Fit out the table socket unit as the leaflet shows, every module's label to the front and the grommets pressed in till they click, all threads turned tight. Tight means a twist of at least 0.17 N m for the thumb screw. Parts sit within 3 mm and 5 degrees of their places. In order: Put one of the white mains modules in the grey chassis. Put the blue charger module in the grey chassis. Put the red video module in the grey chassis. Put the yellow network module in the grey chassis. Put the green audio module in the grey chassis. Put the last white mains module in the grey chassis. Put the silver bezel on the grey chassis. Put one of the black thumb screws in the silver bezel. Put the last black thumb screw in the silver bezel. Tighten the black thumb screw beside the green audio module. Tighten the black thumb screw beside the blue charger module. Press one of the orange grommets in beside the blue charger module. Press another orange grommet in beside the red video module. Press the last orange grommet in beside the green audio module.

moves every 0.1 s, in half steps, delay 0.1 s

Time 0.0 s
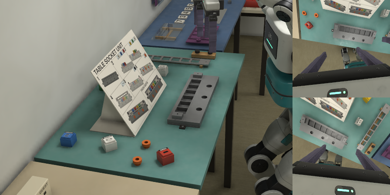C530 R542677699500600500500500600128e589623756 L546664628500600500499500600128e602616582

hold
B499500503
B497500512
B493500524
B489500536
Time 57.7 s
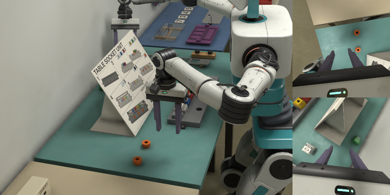C530 R456714719493591460400491497070e537651741 L504715567500600500405500531057e549657507

R412514432493550506500
R429520428494542504503
R450526434496532500500
R469530446498520499500
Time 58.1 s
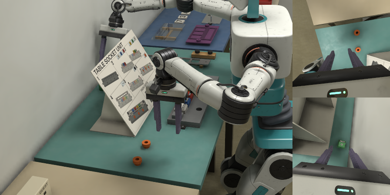C530 R438718704476589461407490536073e530655730 L504715566500600500405500531057e549657507

R481532465499512502500
R490528481
R496520494
R499514497
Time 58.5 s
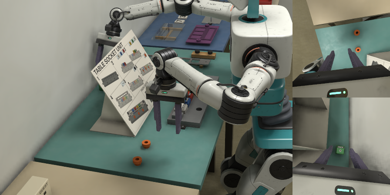C530 R436724699473589462409490541073e529656728 L504715567500600500405500531057e549657507

R499508497500500500500
hold
hold
R500500500
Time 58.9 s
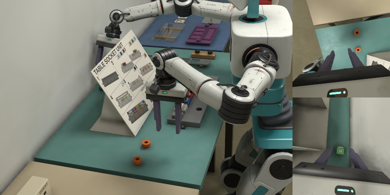C530 R436725699473589462409490541073e528658727 L504715567500600500405500531057e550657507

hold
hold
R500510500
R499522502
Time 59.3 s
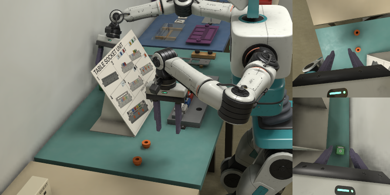C530 R436726699473589462409490541073e528658727 L504715567500600500405500531057e550657507

R499534502500502500500
R501540503
R501534503
R500522500500500500460
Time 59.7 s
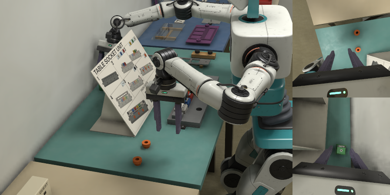C530 R436734699473589463410490542073e528662728 L504715567500600500405500531057e550657507

R498510499500500500460
R500502500499500502460
hold
R500498500500500500500
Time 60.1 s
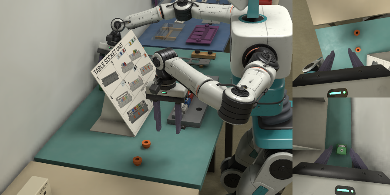C530 R436735699472588462410489542073e528663728 L504715566500600500405500531057e550657507

hold
hold
R500500500500500500460
R500500500500500500460
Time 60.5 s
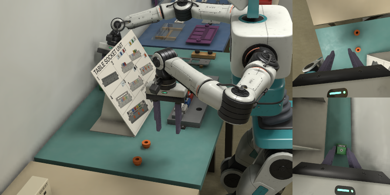C530 R436735699473589462410490542045e528662728 L504715567500600500405500531057e550657507

R500500500500500500490
R500500500500500500490
R500500500500500500490
hold
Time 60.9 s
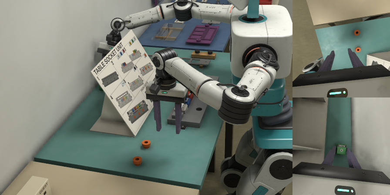C530 R436735699473589462410490542044e528662728 L504715567500600500405500531057e550657507

hold
hold
hold
R500490500
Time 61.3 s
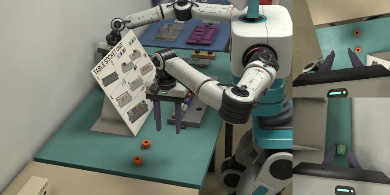C530 R436735699473589462410490542044e528662728 L504715567500600500405500531057e550657507

R501476503
R507458511501498498500
R513446522500496496500
R521440540500494496500
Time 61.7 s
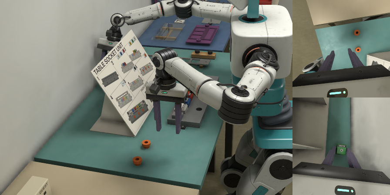C530 R436728701474589462409491541044e529660728 L504715567500600500405500531057e550657507

R533442555500492496500
R548454565499490497500
R563468571498488499500e552464571
R582480572499486502500e573468590
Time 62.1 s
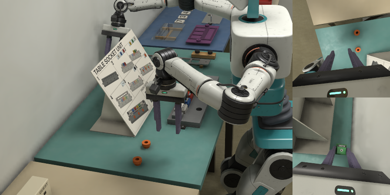C530 R445717713478589461407492535044e533654736 L504715566500600500405500531057e550657507

R597488565499486504500e590474596
R609496552499486504500e598484591
R617500540500484500500
R622502527501482498500
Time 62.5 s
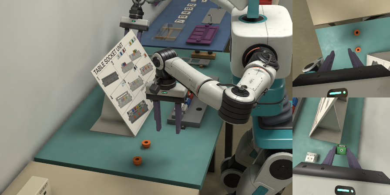C530 R467715726479588458404489526044e553648756 L504714567500600500405500531057e550657507

R624504517501482498500
R626506512501480498500
R628508508499478497500
R626514505499476497500
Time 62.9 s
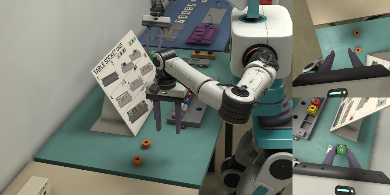C530 R498716729486588455401489510044e581652771 L504715567500600500405500531057e550657507

R623520504501476498500
R606534502501478498500
R585546502501482498500
R555550502501488498500
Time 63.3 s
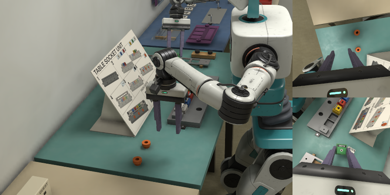C530 R519722729492588454401489496044e596660774 L504714567500600500405500531057e550657507

R530546501501494498500
R513536501
R504524501
R500514500
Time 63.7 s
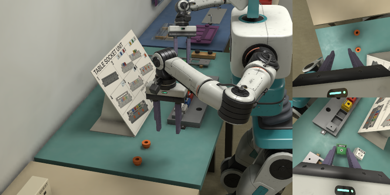C530 R525731730495589454401490491044e602664774 L504715567500600500405500531057e550657507

R498508499
hold
R499502502
hold
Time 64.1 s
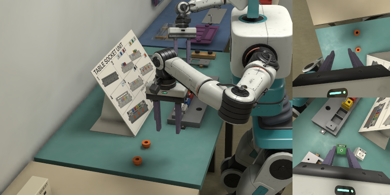C530 R525732730495589454401490491044e601664774 L504715567500600500405500531057e550657507

hold
hold
R500506500
R500510500
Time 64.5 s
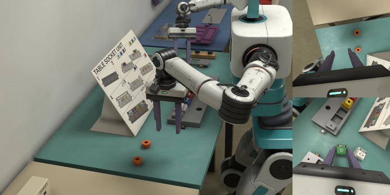C530 R525732730495589454401490491044e601664774 L504715567500600500405500531057e550657507

R500512500
R500510500
R500506500
R500504500500500500528
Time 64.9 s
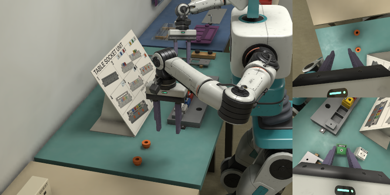C530 R525735730495589454401490491044e601664774 L504715567500600500405500531057e550657507

hold
hold
hold
hold
